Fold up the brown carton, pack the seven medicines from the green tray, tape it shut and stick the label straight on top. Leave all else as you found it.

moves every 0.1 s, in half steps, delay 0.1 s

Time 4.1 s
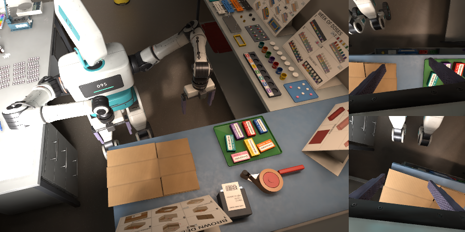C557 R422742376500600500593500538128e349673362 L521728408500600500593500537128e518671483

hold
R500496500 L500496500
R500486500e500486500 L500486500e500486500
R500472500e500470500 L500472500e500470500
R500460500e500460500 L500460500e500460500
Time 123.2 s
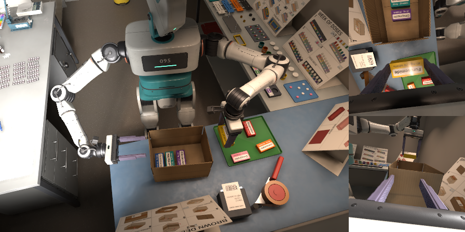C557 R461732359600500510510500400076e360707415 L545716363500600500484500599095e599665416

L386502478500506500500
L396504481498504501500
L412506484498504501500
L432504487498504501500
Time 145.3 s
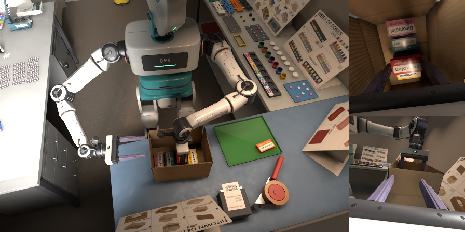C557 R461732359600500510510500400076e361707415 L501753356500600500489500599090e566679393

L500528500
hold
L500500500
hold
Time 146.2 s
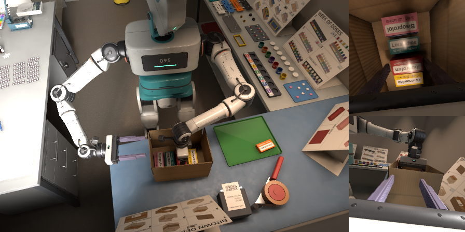C557 R461732359600500510510500400076e361707415 L501761356500600500489500599101e566683393

hold
L500494500
L500470500
L500440500
L500414500
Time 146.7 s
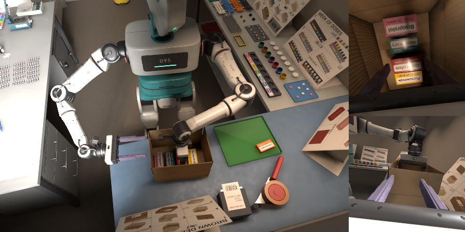C557 R461732359600500510510500400076e361707415 L501756356500600500489500599101e566682393

L500396500
L500384500
L504380502
L523392505502508499500
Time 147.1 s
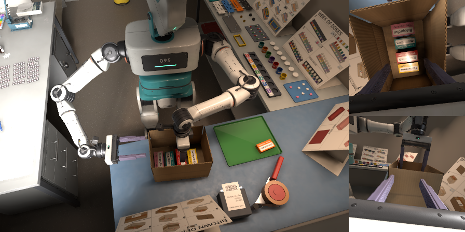C557 R461732359600500510510500400076e361707415 L501733356500600500489500599101e567671393

L553414509502516499500
L588454514500526500500
L613488521500536500500
L624500523500540500500
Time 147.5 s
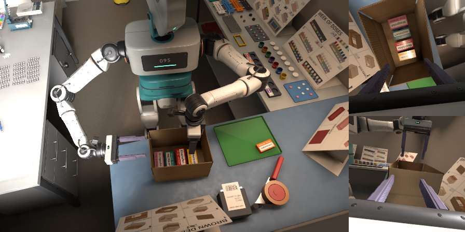C557 R461732359600500510510500400076e361707415 L515718358500600499504501600101e575663398

L625498522502540499500
L624502523502540499500e579508567
L624510523502538499500
L621524522502538499500
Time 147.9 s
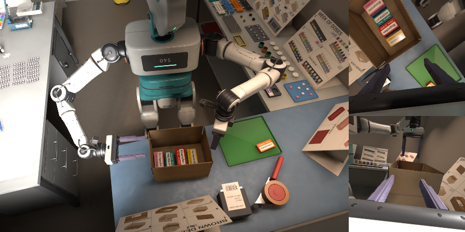C557 R461732359600500510510500400076e361707415 L543718363499600500534501594101e595666412

L617538520502538499500
L613550518499538498500
L610558520499540498500
L610562520502540499500
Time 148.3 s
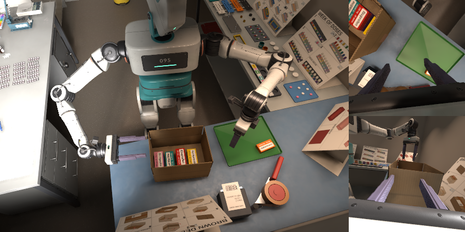C557 R461732359600500510510500400076e361707415 L568727367499600499559501581101e608672428

L609562519502538499500
L609562519499538498500
L606562518499540498500
L602558516499538498500
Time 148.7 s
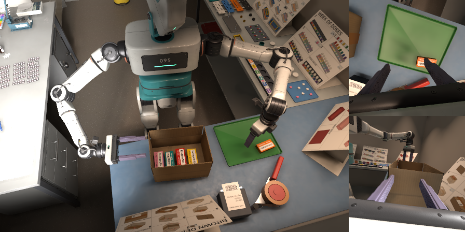C557 R461732359600500510510500400076e361707415 L592741371499600500580501560101e615677442

L592554516499534498500
L574552514499526498500
L553546509500518497500e503504510
L528528505500510497500e501498502
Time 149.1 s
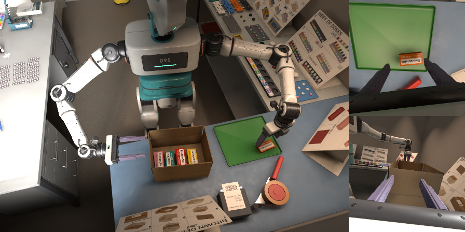C557 R461732359600500510510500400076e361707415 L610753375499600500592500540101e617680449

L509508499
L500500500500500500500
hold
L500502500
L499514498
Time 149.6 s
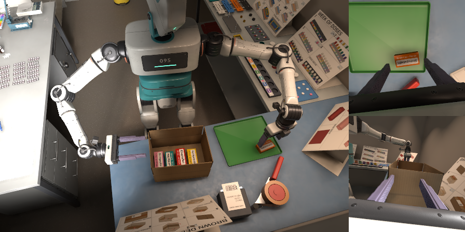C557 R461732359600500510510500400076e361707415 L613755375500600500593500538101e617680449

L499530498
L499542498
L500544500
L500538500
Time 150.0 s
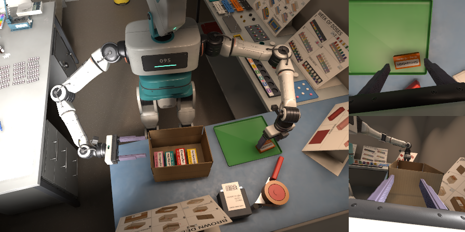C557 R461732359600500510510500400076e361707415 L613761375500600500593500538101e616681448

L500532500
L500518500
hold
hold
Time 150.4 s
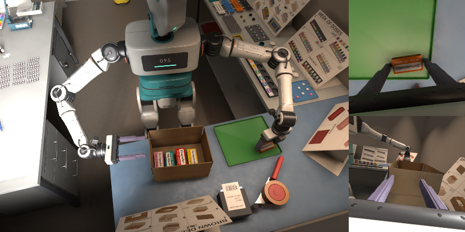C557 R461732359600500510510500400076e361707415 L613768375500600500593500538101e616683447

L500500500500500500497
hold
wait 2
L500498500500500500497
hold
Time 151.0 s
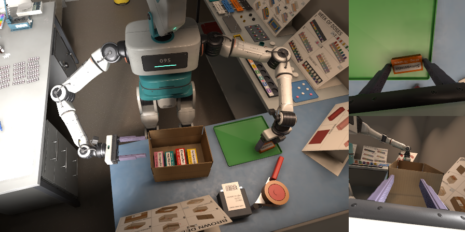C557 R461732359600500510510500400076e361707415 L613768375500600500593500538098e616683447

L500500500500500500497
hold
L500500500500500500497
hold
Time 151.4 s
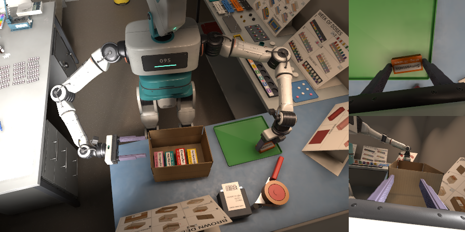C557 R461732359600500510510500400076e361707415 L613768375500600500593500538092e616683447

L500500500500500500497
hold
L500500500500500500497
hold
L500496500
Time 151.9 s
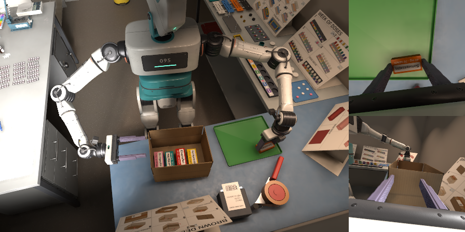C557 R461732359600500510510500400076e361707415 L613768375500600500593500538087e616683447

L500470500
L497440500500498500500
L480422497500490500500
L457414491500478500500
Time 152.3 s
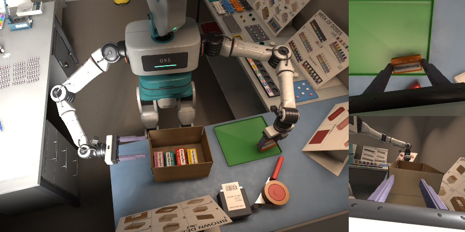C557 R461732359600500510510500400076e361707415 L612759374500600500592500539087e616681448

L429418486500468500500
L406426481500462500500
Re500498500 L396432481501458502500e488480455
L393434480501456502500e483478448
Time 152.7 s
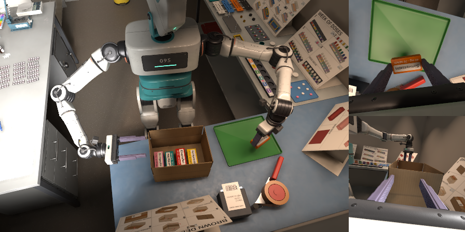C557 R461732359600500510510500400076e361707415 L595742371500600500580500561087e616678445

L394434482500456500500e477480440
L394436482500458500500e472478436
L393436480501458502500e467470435
L393436480501456502500
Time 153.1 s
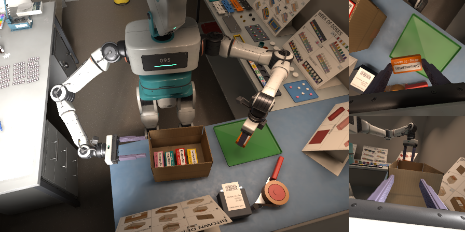C557 R461732359600500510510500400076e361707415 L572727367501600500556500583087e611673433

L390444480501456502500
L386454478500456503500
L382474478498458501500
L379490478500458500500
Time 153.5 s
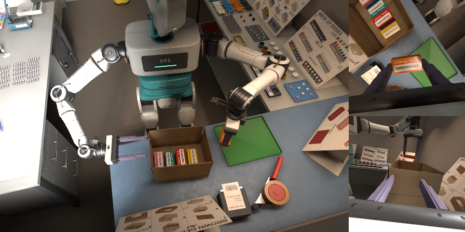C557 R461732359600500510510500400076e360707415 L547716363500600500526500596087e600667417

L385502479500460500500
L395506479498464501500
L411506482498468501500
L429504486500474503500
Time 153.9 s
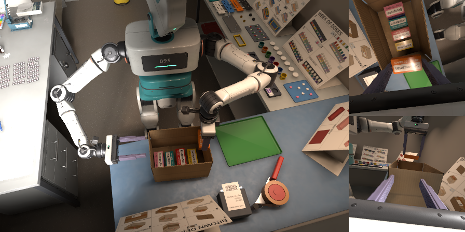C557 R461732359600500510510500400076e360707415 L523716359501600500498500600087e584664403

L461502493500486503500
L489502498
hold
hold
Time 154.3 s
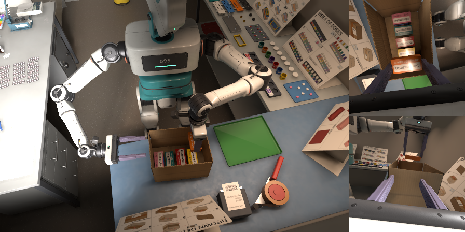C557 R461732359600500510510500400076e360707415 L516717358500600500489500599087e577663399

hold
hold
L500524500
L500550497500502500500e503514498
L500570497e506524498
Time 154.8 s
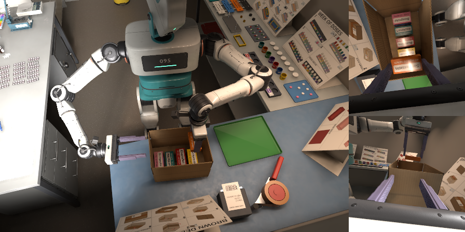C557 R461732359600500510510500400076e360707415 L516718358500600500489500599087e577664399

L499580498
L500592500
L500598500
L500600500
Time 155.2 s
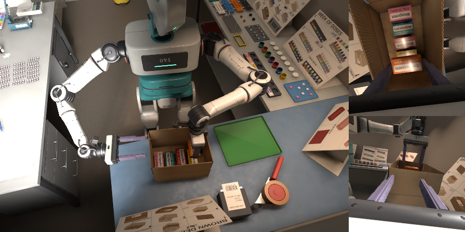C557 R461732359600500510510500400076e361707415 L516736357500600501490499599087e578672399

L500598500
L500580500
L500556500
L500528500
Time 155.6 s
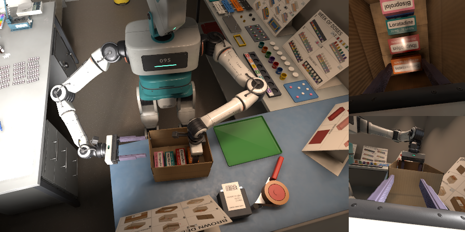C557 R461732359600500510510500400076e361707415 L516756357500600501490499599087e578682398

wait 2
L500500500500500500540
L500500500500500500540
L500500500500500500540
L500500500500500500540
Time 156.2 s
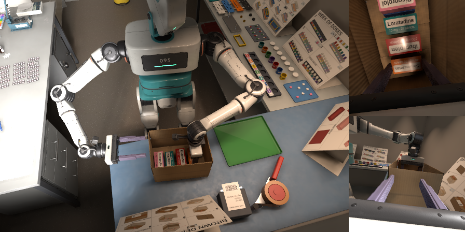C557 R461732359600500510510500400076e361707415 L516760357500600501490499599087e578683399

L500500500500500500540
hold
hold
hold
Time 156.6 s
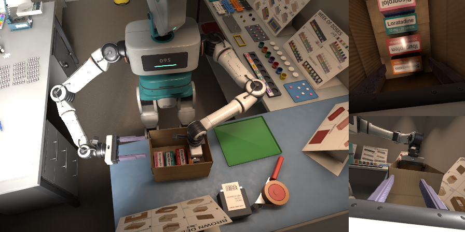C557 R461732359600500510510500400076e361707415 L516760357500600501490499599127e578683399

L500494500
L499468498
L499438498
L500410500
L501392502
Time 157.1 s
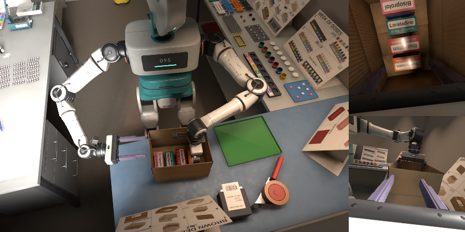C557 R461732359600500510510500400076e361707415 L516753357500600500490500599128e578680398

L502378499
L500378500500496500500
L499408506500476500500
L501444512503454500500
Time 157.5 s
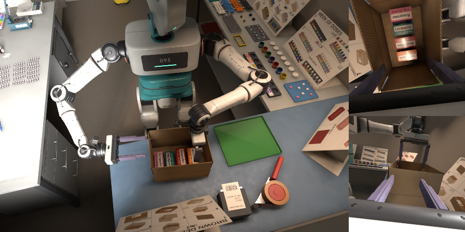C557 R461732359600500510510500400076e361707415 L516728357499600500489500599128e578668399

L502470516504440502500e506474508
L503482518502434503500e513482511
L503488522502434503500e515490511
L503490525502434503500
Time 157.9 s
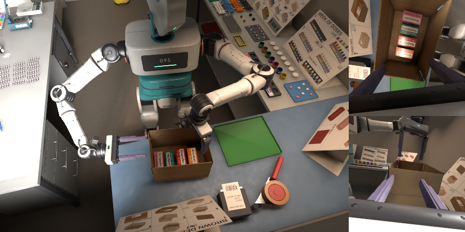C557 R461732359600500510510500400076e361707415 L516719360498600501450498586128e580663401

L503490525502432503500
L503490525502432503500
L503492525504434502500
L501494526504434502500
